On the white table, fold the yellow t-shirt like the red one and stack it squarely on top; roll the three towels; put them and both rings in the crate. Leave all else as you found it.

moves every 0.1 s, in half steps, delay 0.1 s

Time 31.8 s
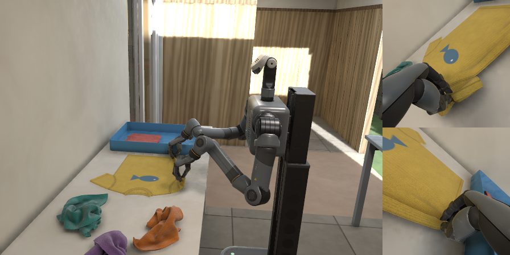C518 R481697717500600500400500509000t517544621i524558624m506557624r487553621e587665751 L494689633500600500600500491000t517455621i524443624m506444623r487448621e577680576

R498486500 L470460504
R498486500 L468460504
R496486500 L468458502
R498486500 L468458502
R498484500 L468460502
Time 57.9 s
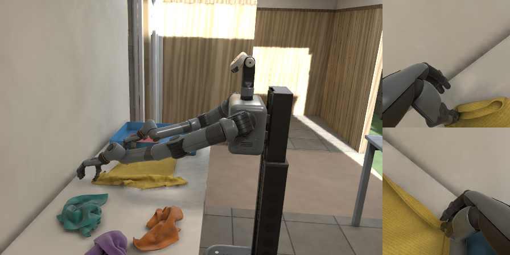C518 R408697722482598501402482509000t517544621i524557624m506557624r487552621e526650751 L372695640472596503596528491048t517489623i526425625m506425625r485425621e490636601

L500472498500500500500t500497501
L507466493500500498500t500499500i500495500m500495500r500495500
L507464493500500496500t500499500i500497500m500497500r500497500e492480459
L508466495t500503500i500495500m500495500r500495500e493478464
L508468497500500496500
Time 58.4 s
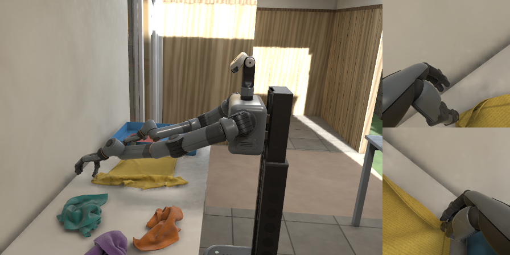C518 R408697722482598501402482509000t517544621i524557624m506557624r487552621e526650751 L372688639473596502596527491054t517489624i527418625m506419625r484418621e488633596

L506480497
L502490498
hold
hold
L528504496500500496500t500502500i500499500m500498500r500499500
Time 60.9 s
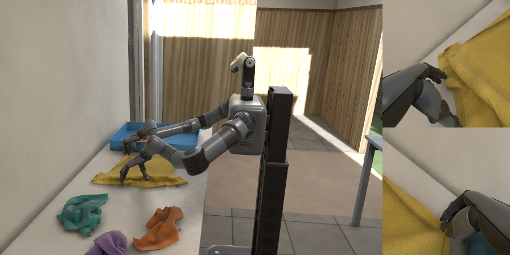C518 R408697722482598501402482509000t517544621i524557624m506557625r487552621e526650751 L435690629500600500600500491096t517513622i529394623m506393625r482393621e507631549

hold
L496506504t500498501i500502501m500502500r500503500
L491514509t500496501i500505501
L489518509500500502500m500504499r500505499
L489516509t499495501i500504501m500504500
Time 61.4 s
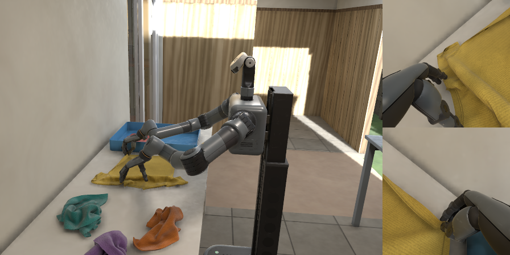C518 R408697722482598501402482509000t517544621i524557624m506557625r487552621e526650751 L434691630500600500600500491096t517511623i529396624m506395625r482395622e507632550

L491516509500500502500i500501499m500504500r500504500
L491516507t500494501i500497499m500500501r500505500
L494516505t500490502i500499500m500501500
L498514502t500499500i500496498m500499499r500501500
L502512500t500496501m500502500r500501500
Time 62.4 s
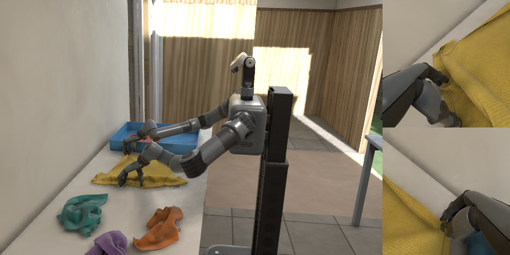C518 R409697722482598501402482509000t517544621i524557624m506557625r487552621e526650751 L431698632498600500600502491082t517501624i528405627m506401625r483402621e506636553

Lt500495500i500498499r500502500
L500508498t500497500r500502500
Lt501499500m500501500r500503500
Lt501500500i501495498
L501508494t500501500r500499500
L501508490t500505500i500496498m500499500r500496500
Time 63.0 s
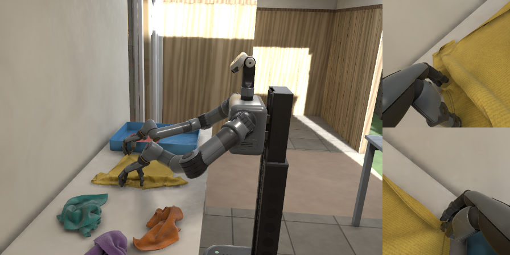C518 R409697722482598501402482509000t517544621i524557624m506557625r487552621e526650751 L431698632498600500600502491079t517499624i528405627m506403625r483407621e506637553

L499506488t500507500i500496498m500498500r499494500
L499506488t500507500i500496498m500497500r500495500
L501506488t500505499i501495497
L501504486t500504499i501493497m500498500r500498500
L500504482i501494496
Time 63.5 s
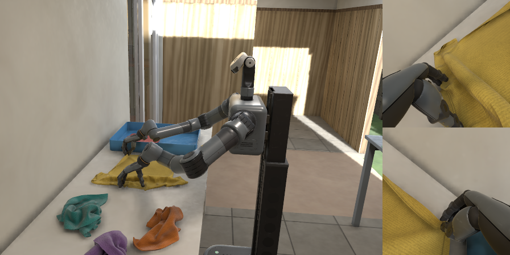C518 R409697722482598501402482509000t517544621i524557624m506557625r487552621e526650751 L431698630498600501600502491090t517507624i528401625m506400625r483401621e507636552

L498504478t500503499i500495498m500498500r500498500e505488488
L498502476t500501500i500499501m500499500
L500502476i500501502m500499500r500498500
L500502476m500499500
L498502478t499500500i500501501m500498500r500498500
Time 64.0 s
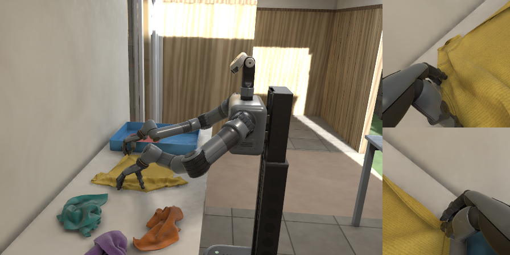C518 R408697722482598501402482509000t517544621i524557624m506557625r487552621e526650751 L431698624499600500600501491096t517511623i529396624m506398625r482398621e508634549

L498502476
L500502476i500499500m500498500r500498500
L500502476
L498502476t500500499i500497499m500498500r500498500
L498502478m500499500r500499500
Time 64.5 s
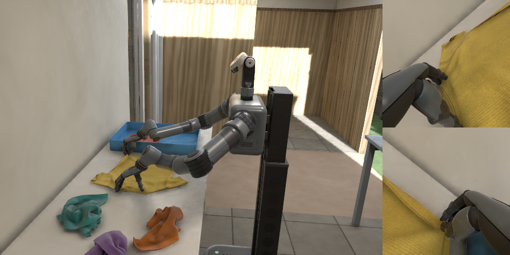C518 R409697722482598501402482509000t517544621i524557624m506557625r487552621e526650751 L430698618498600500600502491096t517511622i529396624m506396625r482396621e511632546

L498502476t499501499i500498499m500499500r500499500
L498502476m500499500
L498502478t499499500i500501500m500501500r500501500
L498502478t500501500i500499500m500498500r500499500
L500502480
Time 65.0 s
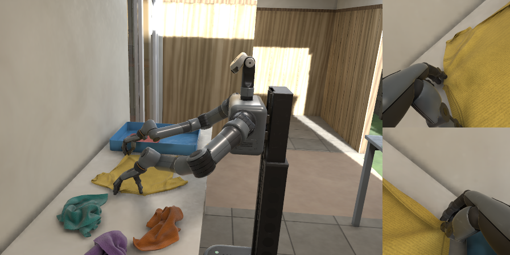C518 R408697722482598501402482509000t517544621i524557624m506557625r487552621e526650751 L430699612498600500600502491096t516511622i529394623m506394625r482395621e513630543

L501502488
L499500494
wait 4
Lt500499500
hold
Lt500498500m500501500
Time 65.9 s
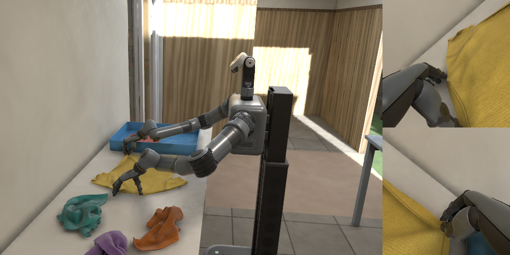C518 R408697722482598501402482509000t517544621i524557624m506557625r487552621e526650751 L430699610498600500600502491096t517512622i529393623m506392625r482393621e515630541

hold
Lt500498500
Lt500498500
Lt500497501
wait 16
Lt501500500
hold
hold
Lt500499500
hold
hold
hold
hold
hold
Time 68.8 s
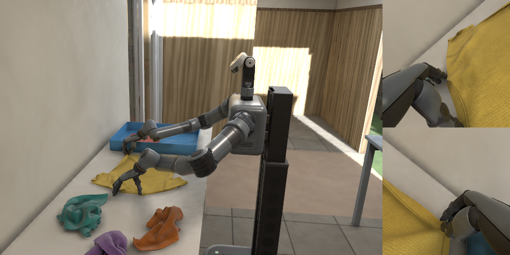C518 R408697722482598501402482509000t517544621i524557624m506557625r487552621e526650751 L430699610498600500600502491096t518509622i529393623m506393625r482393621e515629541

L498490498t499497501i500502501m500502500r500502500
L496480496500500498500t499495501i500504501m500504500r500504500
L496474496t499498501
L494474501500500498500t500500501i500501500
L483480508t500498501i500502501r500504500e485490509
L471486517t500498500i500505500m500503500r500503500e478498518
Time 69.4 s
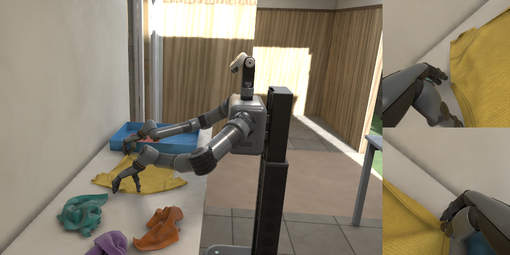C518 R408697722482598501402482509000t517544621i524557624m506557625r487552621e526650751 L429694609500600500600500491093t517506623i529397624m506397625r482397621e514627541

L466490525m500505500r500504500e472502525
L466490525t500498500i500504500m500505500r500505500
L466490525i500503500m500505500
L466490523t500493501i500504501m500501500r500505500
L466490523t500498500i500502500m500502500r500502500
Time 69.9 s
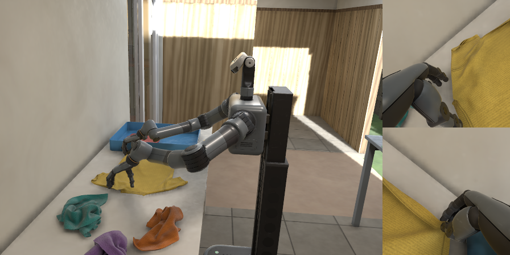C518 R408697722482598501402482509000t517544621i524557624m506557625r487552621e526650751 L420691615500600500600500491083t517503624i528403625m506403624r483404621e507627547

L466490523t500497500i500504500m500505500r500505500
L466490525t500498499
L466490525t500497500i500504500m500505500r500505500
L468490525t499496500i500504500m500505500
L466490523t500496500i500502500m500501500r500504500
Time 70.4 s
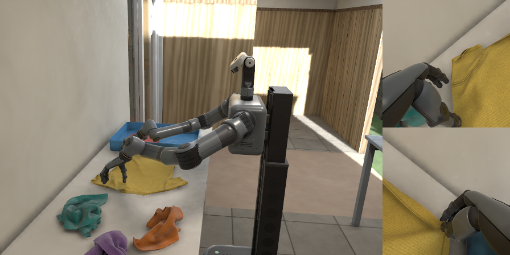C518 R408697722482598501402482509000t517544621i524557624m506557625r487552621e526650751 L411688622500600500600500491072t517497624i528409625m506408624r484410621e500628556

L464496523t500484500i500507500m500504500
L464504523t500497500i500503500m500505500r500504500
L466508525t500499500i500504500
L466506525t500498500i500502500m500502500r500503500e478498542
L466506525t500499500i500501500m500502500
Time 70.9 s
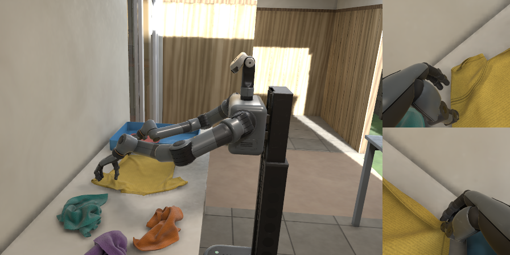C518 R408697722482598501402482509000t517544621i524557624m506557625r487552621e526650751 L401688628501600500600499491058t517489624i527415625m506415625r484415621e494629566

L464504523t500497500i500502500r500503500
L464506523t501487498i499508499m500506499
L464506525t500498500i500504500m500504500r500504500
L466508525t500497500i500502500m500502500
L464504523t500494499i500504500m500504500r500504500
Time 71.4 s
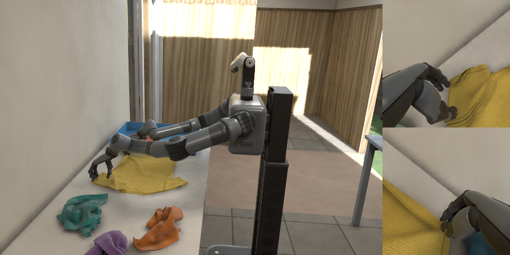C518 R408697722482598501402482509000t517544621i524557624m506557625r487552621e526650751 L392690635501600500600499491043t518480623i526422624m506420624r484419621e489629579

L464506523t500502500i500501500m500499500
L466504523t500498500i500503500m500502500
L479504516t499505500i500499500
hold
Lt500503500i500499500
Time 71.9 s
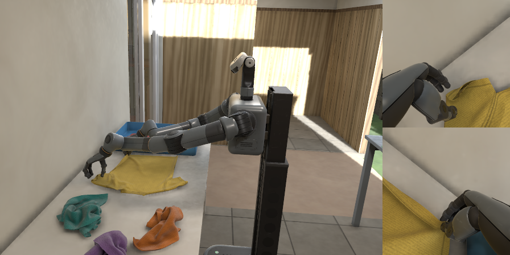C518 R408697723482598501402482509000t517544621i524557624m506557625r487552621e526650751 L383692641501600500600499491042t517481623i526424625m506422624r485423621e487629596

hold
hold
L498504502t500498500i500502500m500502500r500502500
L498508502t500495500i500503500m500501500r500504500
L498510504t500498500i500502500m500501500r500502500
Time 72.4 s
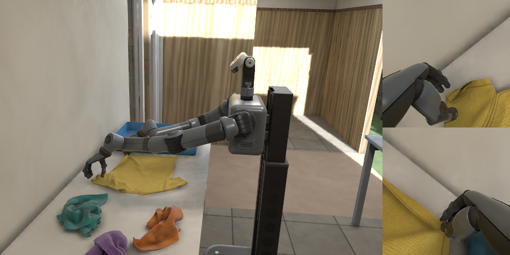C518 R408697722482598501402482509000t517544621i524557624m506557625r487552621e526650751 L383692640500600500600500491044t517483623i526423625m506423624r485423621e487629596

L496510502t500496500i500505500m500504500r500504500
L496508504
L496508504t500496500i500505500m500504500r500505500
L496510502t500497500m500504500
L496510502t500492499i500505499m500502500r500502500
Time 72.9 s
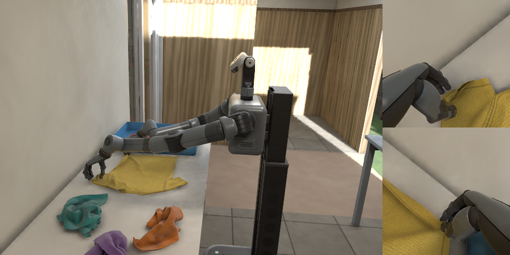C518 R408697722482598501402482509000t517544621i524557624m506557625r487552621e526650751 L382694641500600500600500491034t517479623i526429625m506427624r485428621e487630600

L498510500t499500500i500501500
L500508502t500495499i500504499m500501500r500504500
L500508500t501488497i499508498m500504499r501506500
L500508500t500501500i500498500m500501500r500499500
L500508500t500505501
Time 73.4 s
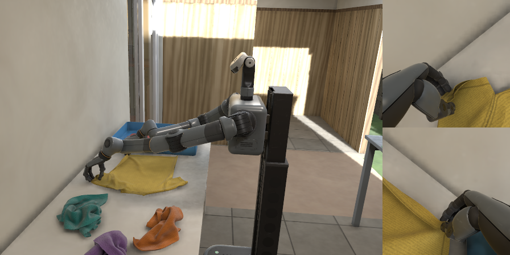C518 R408697722482598501402482509000t517544621i524557624m506557625r487552621e526650751 L382697642500600500600500491021t517470622i525436623m506431624r486434621e488631604

L502508500t499506502i500496502m500501501r500498500
Lt500498500i500502500m500501500r500505500
L504504498t501489497i499507498m500503499
L504504498t502479493i499513496m500506498r500505500
L504502500t503473490i499515495m500508497
